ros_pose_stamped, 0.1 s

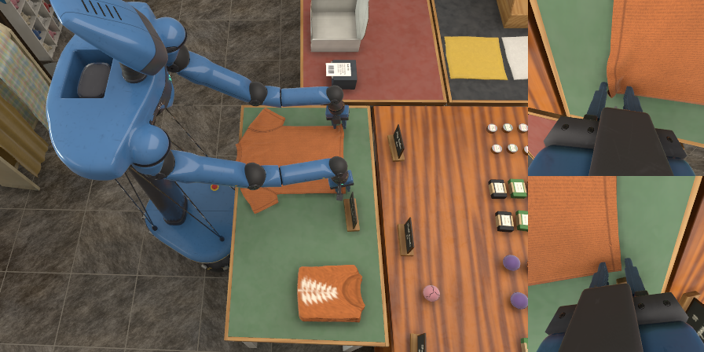R 732 -100 29, 20 3 -98, 97 14 21, 32. L 731 213 29, 21 -3 -98, -97 13 -21, 33. Base. Camera 507 -840 1699, -6 43 -90, 100 4 -5
right_pose: {position: {x: 0.7319, y: -0.1004, z: 0.0288}, orientation: {x: 0.650, y: 0.752, z: 0.079, w: 0.068}}
right_gripper: {position: 0.0325}
left_pose: {position: {x: 0.7309, y: 0.2131, z: 0.0287}, orientation: {x: -0.653, y: 0.750, z: -0.079, w: 0.070}}
left_gripper: {position: 0.0327}
base: {forward: 0.0000, left: 0.0000, turn_left: 0.000}

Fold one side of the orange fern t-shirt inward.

right_pose: {position: {x: 0.7320, y: -0.1003, z: 0.0295}, orientation: {x: 0.650, y: 0.753, z: 0.078, w: 0.067}}
left_pose: {position: {x: 0.7310, y: 0.2130, z: 0.0295}, orientation: {x: -0.653, y: 0.750, z: -0.079, w: 0.070}}
base: {forward: 0.0001, left: 0.0000, turn_left: 0.000}
